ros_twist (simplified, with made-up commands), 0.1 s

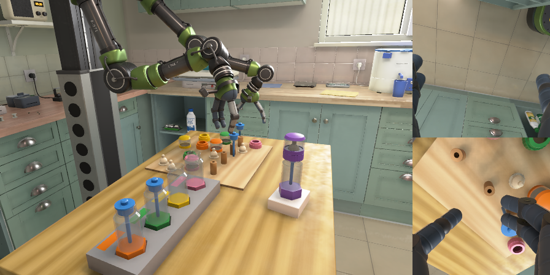R 581 -267 1006, -1 -1 -100, -67 74 0, 45, tips 0 -31 145, 12 31 147, -12 30 146. L 601 221 895, 0 0 -100, -100 0 0, 126, tips 0 75 145, 12 -74 147, -12 -74 147. Base. Camera 748 -1087 1262, -26 91 -33, 96 26 -2

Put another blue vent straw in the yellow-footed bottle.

right_twist: {linear: {x: 0.031, y: 0.156, z: -0.031}, angular: {x: -0.01, y: -0.04, z: 0.24}}
right_gripper: {position: 0.045}
right_thumb: {thumb_x: 0.000, thumb_y: 0.000, thumb_z: 0.000}
right_index: {index_x: 0.000, index_y: 0.000, index_z: 0.000}
right_middle: {middle_x: 0.000, middle_y: 0.000, middle_z: 0.000}
left_twist: {linear: {x: 0.000, y: 0.000, z: 0.000}, angular: {x: 0.00, y: 0.00, z: 0.00}}
left_gripper: {position: 0.126}
left_thumb: {thumb_x: 0.000, thumb_y: 0.000, thumb_z: 0.000}
left_index: {index_x: 0.000, index_y: 0.000, index_z: 0.000}
left_middle: {middle_x: 0.000, middle_y: 0.000, middle_z: 0.000}
cmd_vel: {linear: {x: 0.000, y: 0.000}, angular: {z: 0.00}}
